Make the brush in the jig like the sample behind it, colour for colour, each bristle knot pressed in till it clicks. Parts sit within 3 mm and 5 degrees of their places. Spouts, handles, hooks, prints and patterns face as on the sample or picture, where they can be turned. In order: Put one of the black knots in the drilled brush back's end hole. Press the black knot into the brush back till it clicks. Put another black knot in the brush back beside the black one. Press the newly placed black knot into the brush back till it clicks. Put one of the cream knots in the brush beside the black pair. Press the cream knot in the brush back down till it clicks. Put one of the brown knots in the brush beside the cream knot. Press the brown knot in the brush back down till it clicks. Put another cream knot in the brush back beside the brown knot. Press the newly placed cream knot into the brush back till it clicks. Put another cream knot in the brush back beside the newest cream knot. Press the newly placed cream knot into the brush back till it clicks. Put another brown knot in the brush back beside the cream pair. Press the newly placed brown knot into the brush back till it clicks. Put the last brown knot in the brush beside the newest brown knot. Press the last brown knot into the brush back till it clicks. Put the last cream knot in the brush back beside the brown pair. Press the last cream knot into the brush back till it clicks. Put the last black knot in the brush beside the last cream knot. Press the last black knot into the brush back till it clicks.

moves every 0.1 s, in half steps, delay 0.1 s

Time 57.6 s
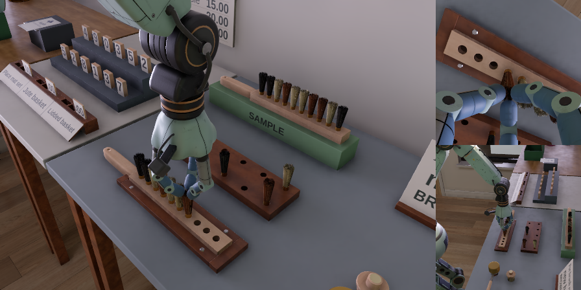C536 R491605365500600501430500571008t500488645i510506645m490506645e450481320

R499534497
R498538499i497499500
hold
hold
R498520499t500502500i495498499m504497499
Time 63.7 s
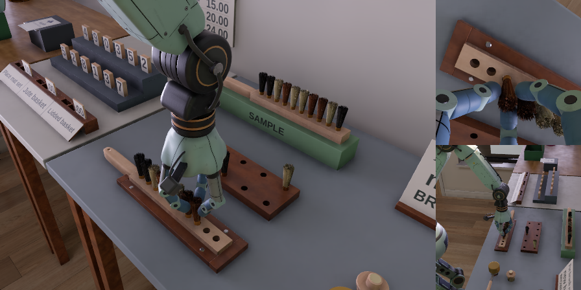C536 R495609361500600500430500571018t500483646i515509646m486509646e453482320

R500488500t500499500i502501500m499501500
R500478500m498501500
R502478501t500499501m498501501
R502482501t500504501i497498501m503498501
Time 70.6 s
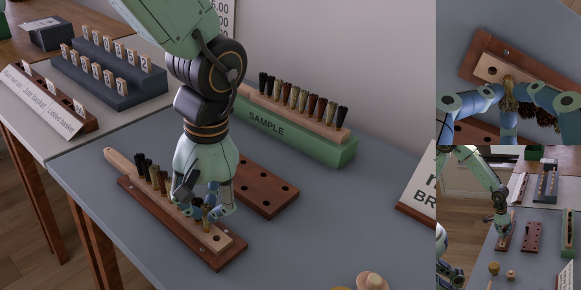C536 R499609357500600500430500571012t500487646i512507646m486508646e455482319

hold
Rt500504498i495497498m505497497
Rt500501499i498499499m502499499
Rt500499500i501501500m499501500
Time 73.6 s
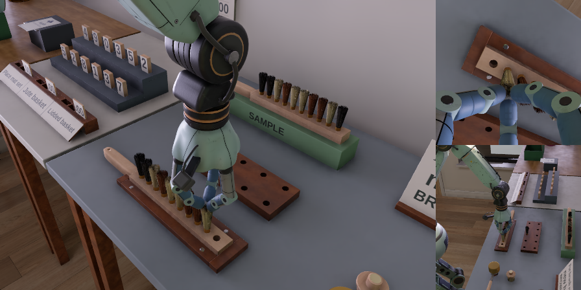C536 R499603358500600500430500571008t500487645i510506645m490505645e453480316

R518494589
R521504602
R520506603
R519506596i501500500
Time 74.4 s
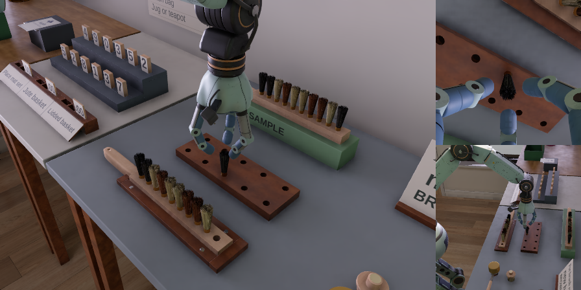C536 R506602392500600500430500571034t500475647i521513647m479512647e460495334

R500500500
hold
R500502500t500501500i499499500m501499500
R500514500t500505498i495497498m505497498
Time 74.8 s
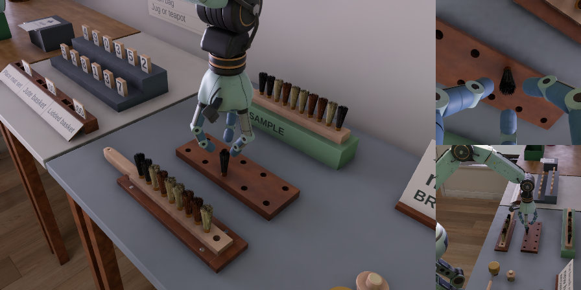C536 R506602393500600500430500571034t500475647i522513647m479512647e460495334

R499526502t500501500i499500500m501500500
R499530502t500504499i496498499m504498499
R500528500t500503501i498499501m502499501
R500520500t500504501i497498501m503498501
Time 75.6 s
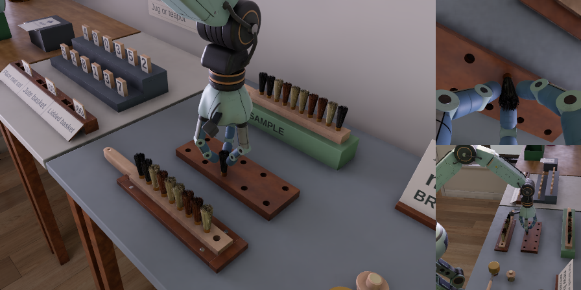C536 R506609393500600500430500571017t500484647i515508647m485508647e462498337

R500496500t500502499i497498499m503499499
R500482500t500505497i493496496m507496496
R500468496t500507496i490494494m509494494
R504458474i491495495
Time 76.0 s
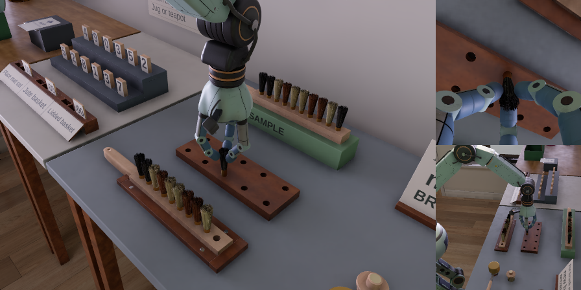C536 R506607393500600500430500571014t500485647i513508647m487508647e461498336

R510458450m508496495
R515474422
R517494401t500506497
R515502394
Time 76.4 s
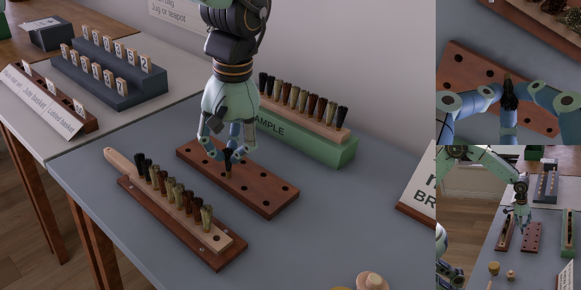C536 R509600380500600501430500571013t500486647i513507647m488507646e459490328

R506504395
R483508404
R462510419
R464518451
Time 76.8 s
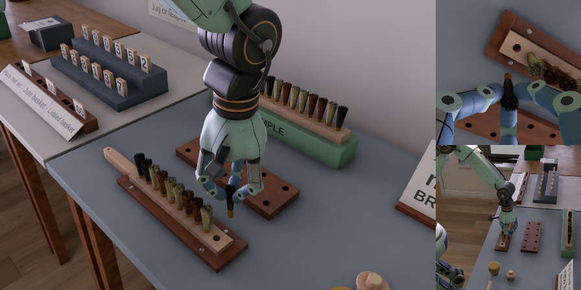C536 R507601358500600501430500571012t500486646i513507647m488507646e457483318

R479524476m506496497
R492518493
hold
hold
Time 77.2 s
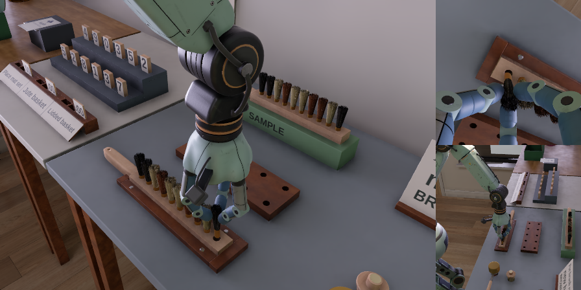C536 R503605353500600500430500571012t500486646i513507646m488507646e455481315

hold
R500502500
R500504500
R498510499
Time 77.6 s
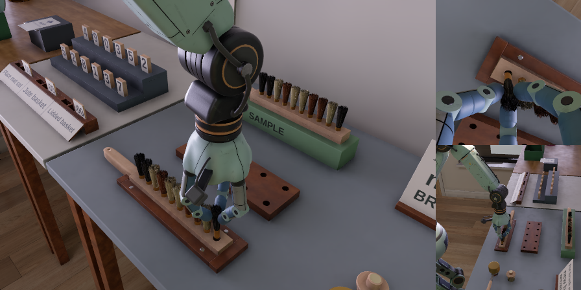C536 R503605353500600500430500571012t500486646i513507646m488507646e455481316

R498516499
R500518500
R500516500
R500508500
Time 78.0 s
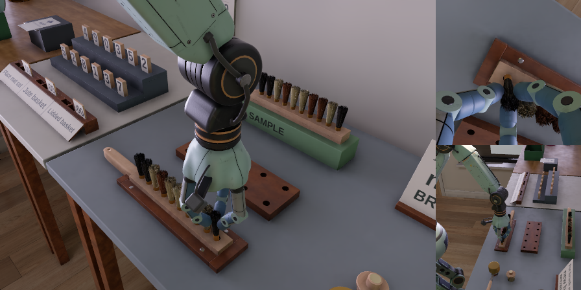C536 R503609353500600500430500571012t500486646i513507646m488507646e456482317

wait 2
Rt500504498i494496497m505497498
Rt500501499i498499499m502499499
Rt500499500i501501500m499501500
Rt500497500i503502500m497502500
Rt500497500i503502500m497502500
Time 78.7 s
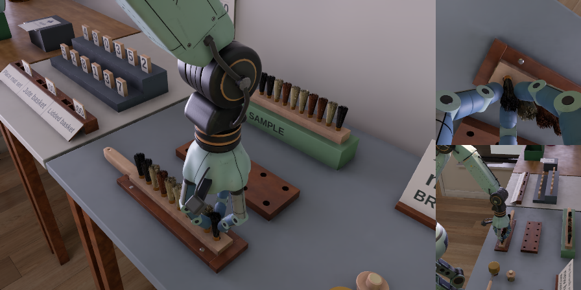C536 R503609353500600500430500571015t500485646i514508647m486508646e457482317

Rt500497500
Rt500498500
hold
Rt500499500i501500500
R500490500
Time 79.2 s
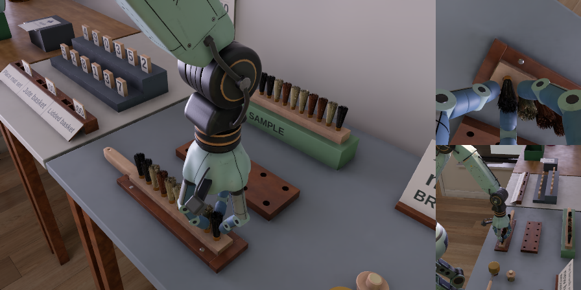C536 R503609353500600500430500571021t500482646i516510647m484509646e457482317

R500478500
R501476503m499501500
R501480503t500505500i496498500m504498500
R501488503
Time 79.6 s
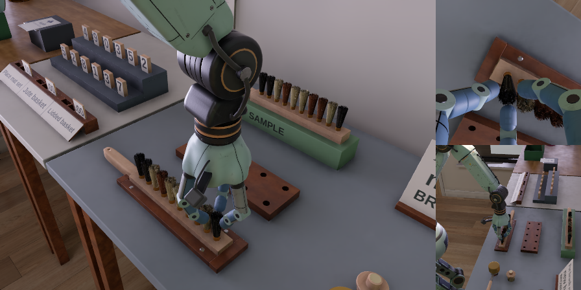C536 R503606353500600500430500571022t500481646i517509647m484509646e455481316

Ri495498500
R500502500i498499500
R500506500t500503499i496497498m504498498
R500512500t500502500i498499500m502499500
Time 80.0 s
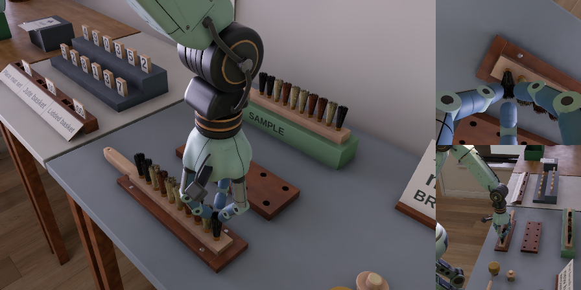C536 R503604353500600500430500571013t500486646i512507647m487507646e455481315

R500518500t500502499i496498498m503498499
R500522500t500502499
R500530500i496498499
R499532497
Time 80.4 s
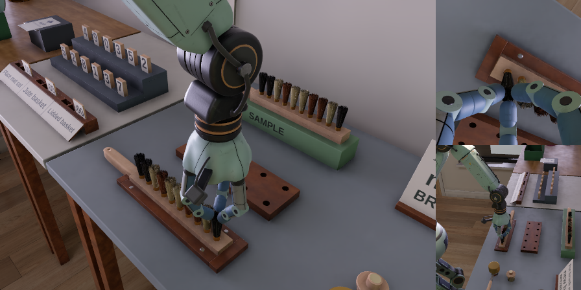C536 R503605353501600501430500571009t500487646i511506645m489506645e455481316

R499534497
hold
hold
R500520500t500505498i493496497m506497498
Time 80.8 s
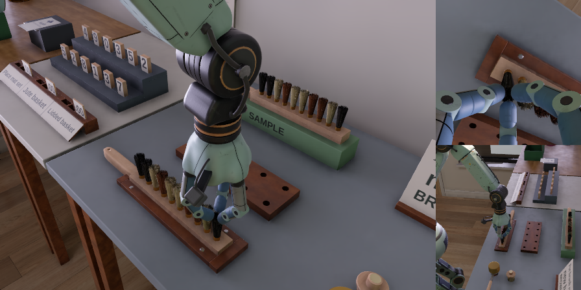C536 R503606353501600501430500571009t500487645i511506645m489506644e456481316

R500504500t500506498i491495497m508496497
R500488500t500502499i496498498m503498499
R499468497t500492501i505503501m495504501
R491436490t500487501i511507501m489507501
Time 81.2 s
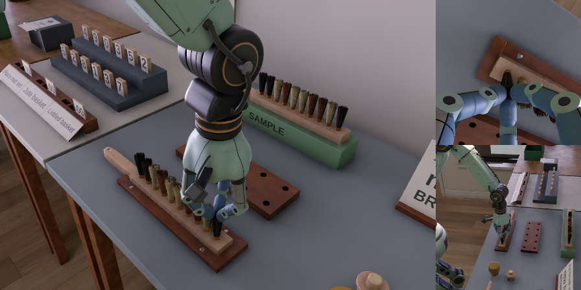C536 R503604353500600500430500571006t500489645i510505645m490505645e455481315

R480414481t500487502i512507502m488507502
R468412472
R462418467
R466442471
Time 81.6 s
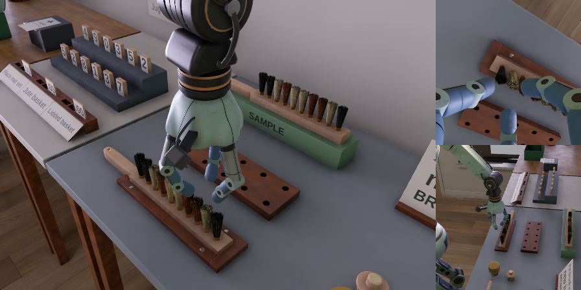C536 R498586348501600500430500571033t500475647i521512647m479512646e444474306

R478462480
R490482492
hold
hold
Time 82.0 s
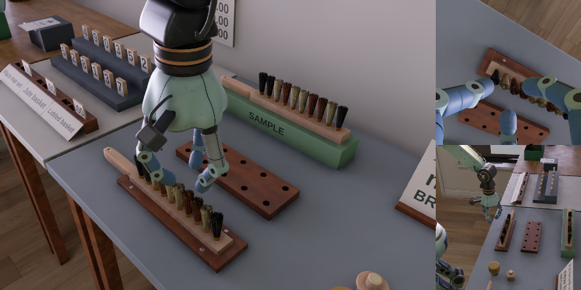C536 R494579345500600500430500571034t500475647i521512647m478512646e436470299

R500502500
hold
hold
hold
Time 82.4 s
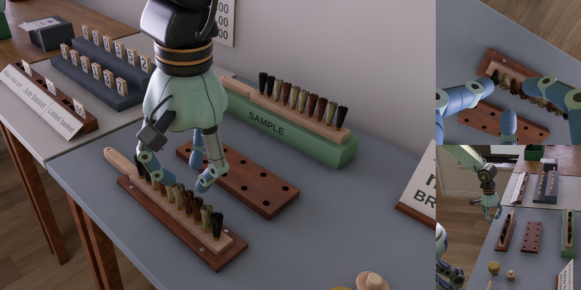C536 R494579345500600500430500571034t500475647i521512647m478512646e436470300

hold
hold
hold
hold
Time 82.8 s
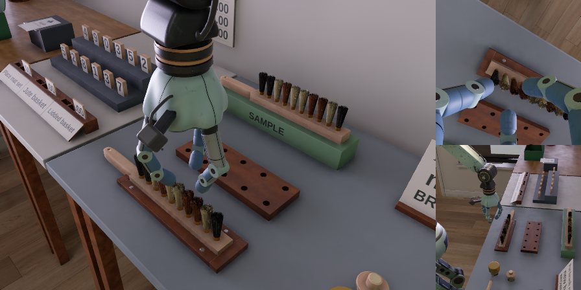C536 R494579345500600500430500571034t500475647i521512647m478512646e436470300

done
